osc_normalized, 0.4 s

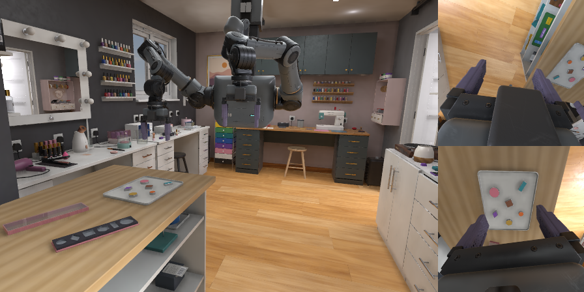R 418 -335 220, 0 0 -100, 0 100 0, 94. L 592 48 311, 0 0 -100, 0 -100 0, 94. Base. Camera 1462 144 401, -96 -19 -19, -19 98 2

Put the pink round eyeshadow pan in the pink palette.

[0.000, 0.000, 0.000, 0.000, 0.000, 0.000, -1.00, 0.000, 0.000, 0.000, 0.000, 0.000, 0.000, -1.00, 0.113, 0.088, 0.319]
